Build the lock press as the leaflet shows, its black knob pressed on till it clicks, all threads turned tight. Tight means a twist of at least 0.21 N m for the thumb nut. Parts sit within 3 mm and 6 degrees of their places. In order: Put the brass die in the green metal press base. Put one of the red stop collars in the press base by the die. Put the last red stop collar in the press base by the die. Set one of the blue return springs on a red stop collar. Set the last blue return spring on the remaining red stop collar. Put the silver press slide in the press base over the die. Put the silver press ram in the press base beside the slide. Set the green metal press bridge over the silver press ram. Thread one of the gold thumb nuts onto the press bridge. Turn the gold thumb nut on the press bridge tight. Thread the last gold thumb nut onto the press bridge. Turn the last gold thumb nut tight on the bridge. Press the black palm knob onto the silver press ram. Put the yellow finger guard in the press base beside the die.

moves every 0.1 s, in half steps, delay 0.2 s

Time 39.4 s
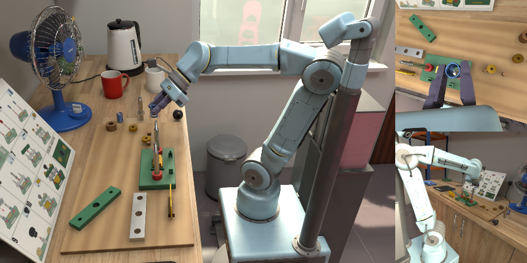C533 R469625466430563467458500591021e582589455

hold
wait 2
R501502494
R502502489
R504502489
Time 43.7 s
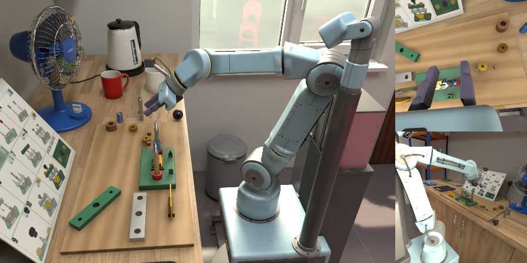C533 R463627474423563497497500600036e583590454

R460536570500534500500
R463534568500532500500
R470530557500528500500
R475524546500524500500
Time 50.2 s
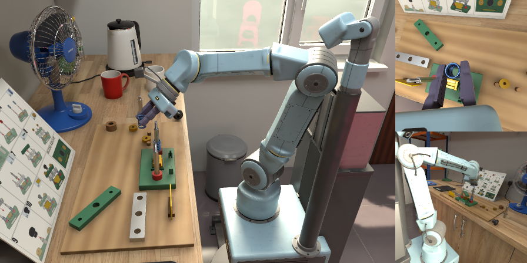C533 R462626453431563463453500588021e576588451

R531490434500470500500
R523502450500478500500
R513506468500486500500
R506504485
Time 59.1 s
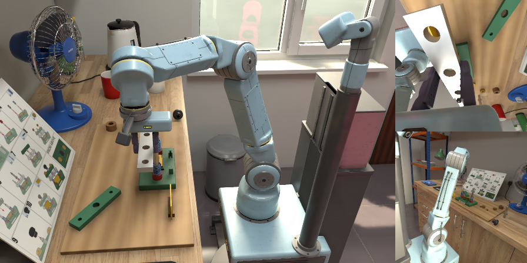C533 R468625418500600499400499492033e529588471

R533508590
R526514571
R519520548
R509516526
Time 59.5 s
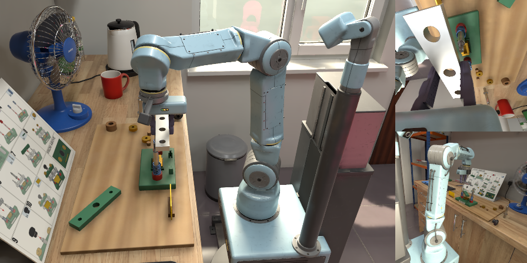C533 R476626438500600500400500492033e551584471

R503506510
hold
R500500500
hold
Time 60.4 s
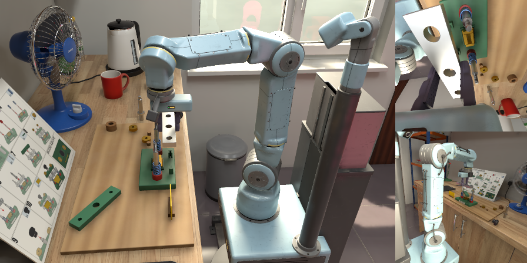C533 R478629445500600500400500492033e556584469

R481504502
R496508501
R498518501
R501530502
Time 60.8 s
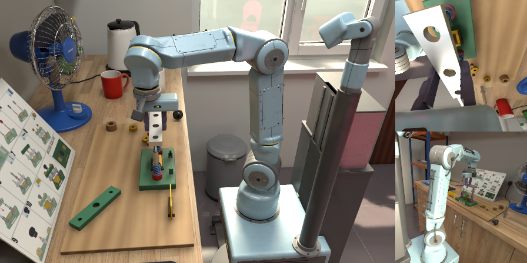C533 R469630446500600500400500492033e547584473

R500542500
R500558500
R500564500
R500548500
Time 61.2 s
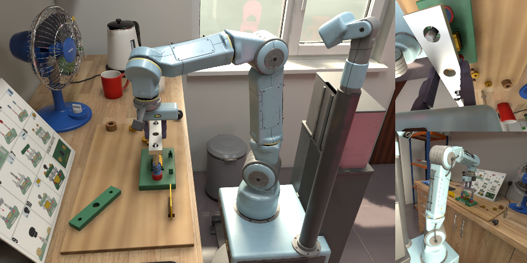C533 R469638447500600500400500492033e547584473

R500524500
hold
R502500499
hold
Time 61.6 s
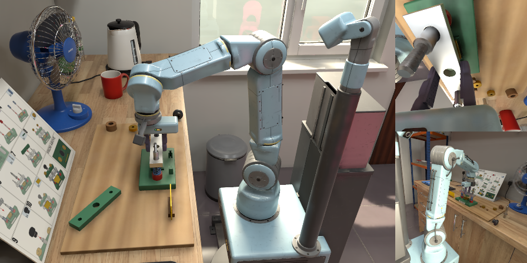C533 R469647447500600500400500492033e546584473

hold
R500500500500500500510
R498500501500500500508
hold
hold
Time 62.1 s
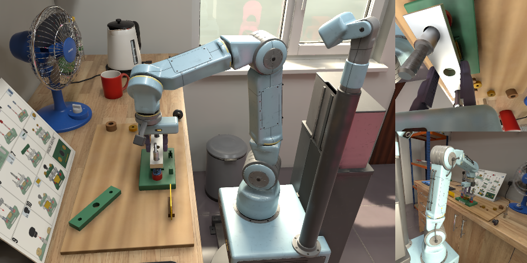C533 R469647446500600500400500492035e546584473

R500494500500498500500
R499470498500484500500
R497442500500466500500
R497432500499446498500
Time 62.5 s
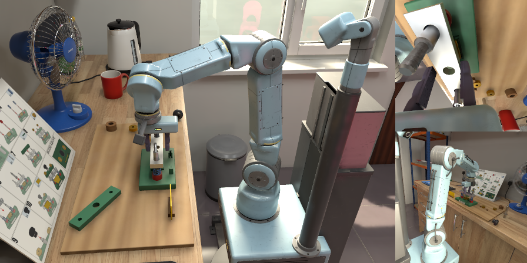C533 R469645446500600500401500490041e546584473

R500432500499430498500
R499440508496426498500
R497448522495426496500
R495460536495428494500
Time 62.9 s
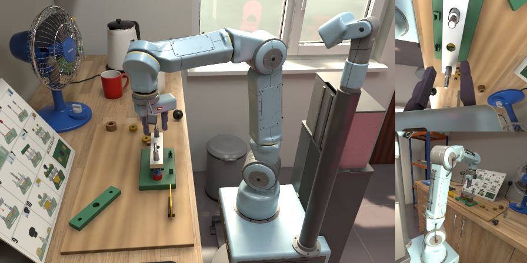C533 R469632446501600499411500454041e546584473

R496482548496428491500
R495502556496428491500
R493514560497428490500
R495520564498426487500e476504525
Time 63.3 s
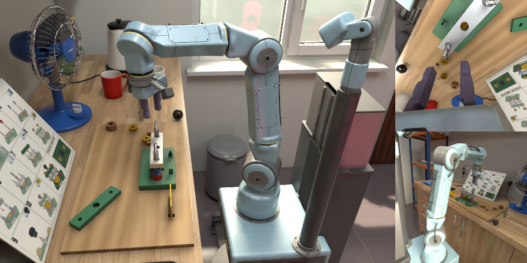C533 R468624455508600497454501411041e543584475

R495524564498424484500
R494526569501420482500
R494528569504418479500
R494528572509418478500
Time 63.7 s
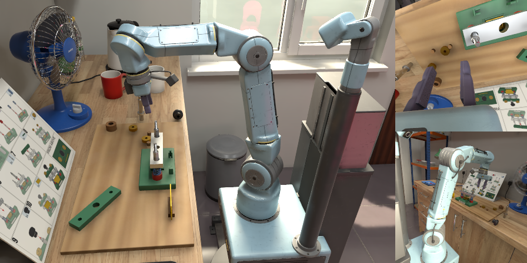C533 R467629470519598502510500400041e539585479

R491526574513416478500
R490526573517416480500
R490524570521420482500
R490522567524426485500
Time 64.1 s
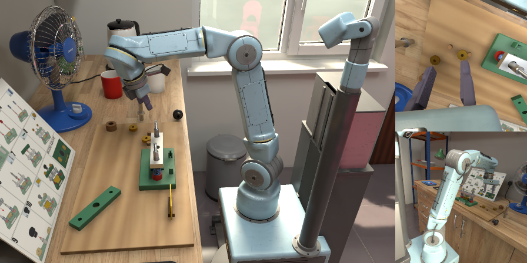C533 R465635486527593524567500425041e533587484

R488520564524430489500
R488516557525436494500
R487516552526440495500
R486516548526442498500
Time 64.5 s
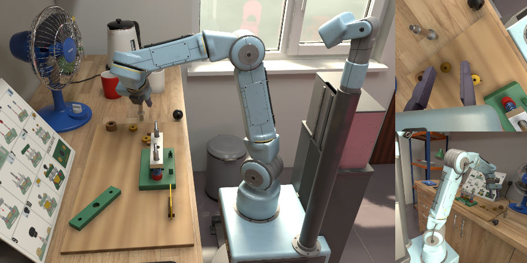C533 R463640500516584552596500471041e534586483

R488514547526446501500
R488512544524448505500
R487514540522452506500
R490522530518464507500
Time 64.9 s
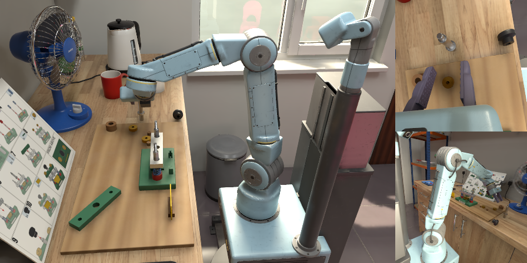C533 R460643511491572569599499514041e542585479

R493526520512474506500
R496518511505486504500
hold
hold
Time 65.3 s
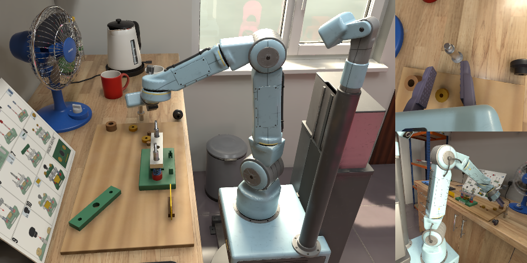C533 R458648518471563572593500538041e548584476

R500500500500500500500
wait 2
R495516514500500500493
R488530527
R486532531
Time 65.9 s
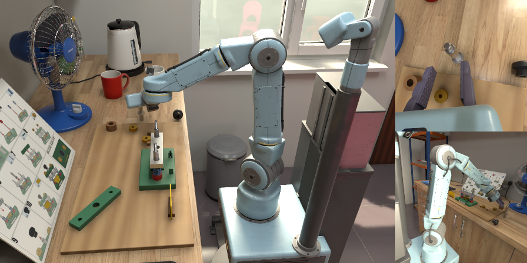C533 R458648518470563572592500538041e548584475

R486528525
R489522518
R488514511
R494506505
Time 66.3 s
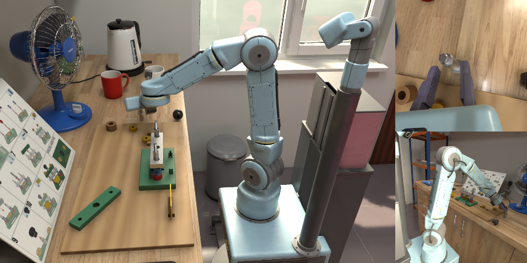C533 R455654523470563572592500538034e542585481

hold
hold
hold
R500500500500500500466
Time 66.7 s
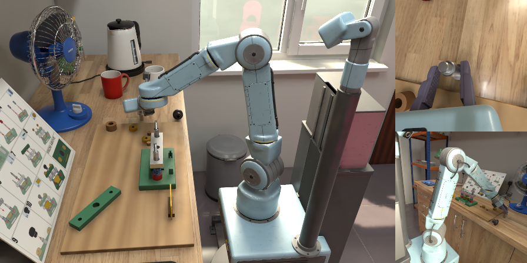C533 R453656525470563572592500538034e540585483

hold
hold
hold
hold
hold
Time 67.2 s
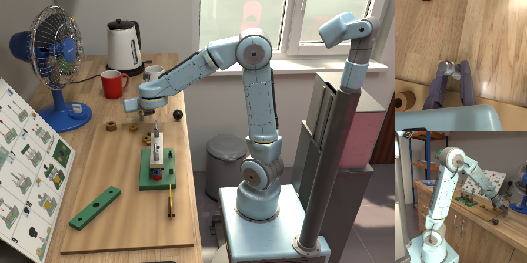C533 R453656525470563572592500538015e540585483

hold
hold
R500468500500496500500
R500436497500492500500
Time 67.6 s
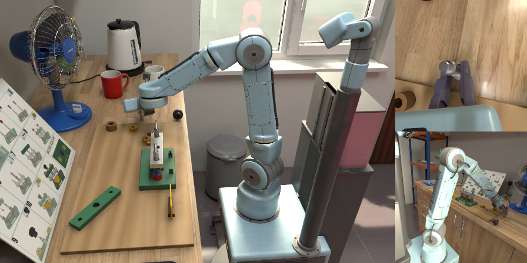C533 R453656525470563572592500538015e540585483

R504418479500482500500
R507418460500472500500
R516428435501468502500e569500426
R520444417500468500500e571504424
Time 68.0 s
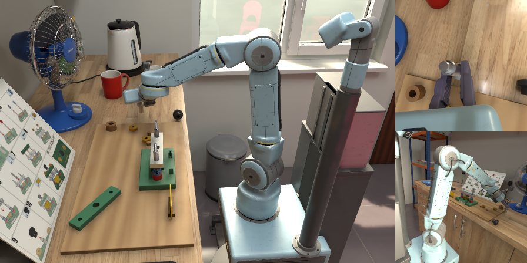C533 R453645523465563569589500545015e547584477

R523454408500468500500
R524460405500468500500
R525462404500468500500
R525462404500468500500
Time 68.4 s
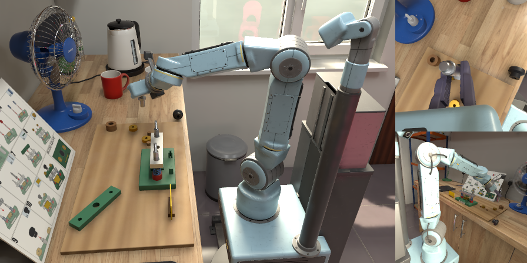C533 R458632506449563559575500566015e563585462

R525462404499468498500
R525462404499468498500e554512502
R526462405500468500500e549512506
R527462402500466500500e542510513
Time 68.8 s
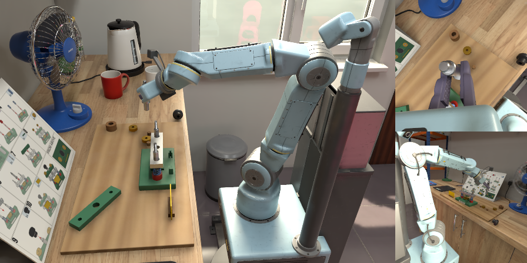C533 R463623485436563545557500582015e578587458

R526470401499466498500
R525484404499468498500
R519524426499468498500
R511564452500470500500
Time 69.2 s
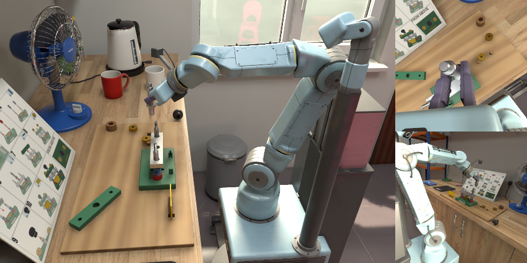C533 R469615463427563527534499594015e588590460

R505574476498476501500
R503564490497484500500
R502538499499492498500
R499516498
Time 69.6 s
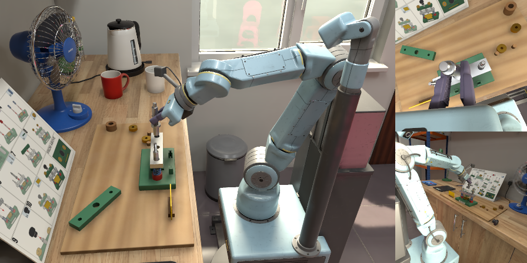C533 R472623451423563512515499599015e591590465

hold
hold
hold
hold
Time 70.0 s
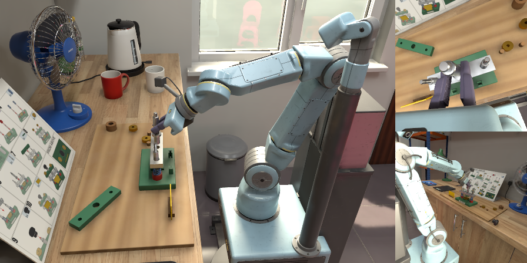C533 R472630451423563507510500600015e591590467

hold
R499500496e501502492
R498502491e499500488
R500504490
R501506494
R500504497
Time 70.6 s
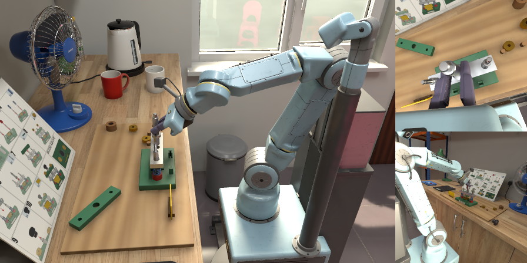C533 R472631450423563507510500600015e591590465

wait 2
R500500500
hold
R500504500
R500508500
